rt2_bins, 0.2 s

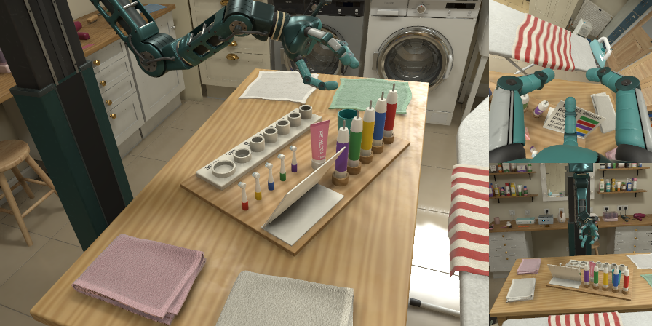R 740 -72 305, 83 -37 -41, -41 -91 0, 54, tips 0 -36 152, 31 18 152, -31 18 152. Base. Camera 840 -862 635, -32 75 -58, 94 34 -8

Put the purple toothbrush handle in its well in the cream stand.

0 128 128 112 128 128 128 161 128 128 128 128 128 128 128 128 128 128 128 128
